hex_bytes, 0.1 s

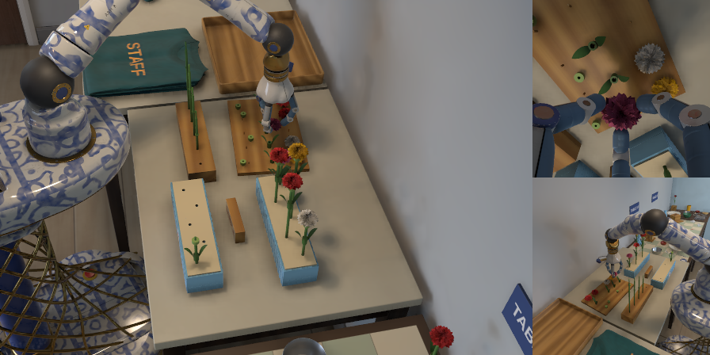R 67 1111 1277, 1 100 1, 61 0 -79, 37, tips 0 -27 146, 22 13 146, -23 13 146. Base. Camera 1225, 3 72 70, 100 -4 0

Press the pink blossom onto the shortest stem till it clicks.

6FD87B79F800800800D86800800800800800800800800800800800800
